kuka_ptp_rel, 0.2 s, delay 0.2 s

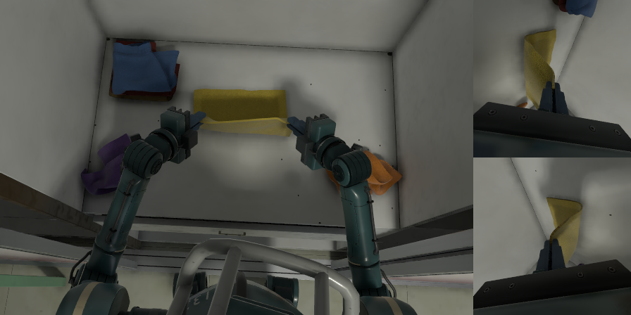R joints 10 10 -11 114 32 -70 95, 514 -111 918, 64 49 -59, -68 0 -74, 3. L joints 12 15 -16 115 29 -68 102, 514 106 922, 66 -45 -60, 67 -1 74, 3. Torso joints 427. Base. Camera 146 14 1916, 27 0 -96, 5 -100 1

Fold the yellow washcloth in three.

R: PTP_REL {A1 -3.05, A2 0.21, A3 -0.04, A4 1.49, A5 -0.43, A6 0.89, A7 -0.17}
R: GRIP(0.3)
L: PTP_REL {A1 -2.75, A2 0.47, A3 -0.15, A4 1.31, A5 -0.46, A6 0.85, A7 0.27}
L: GRIP(0.0)
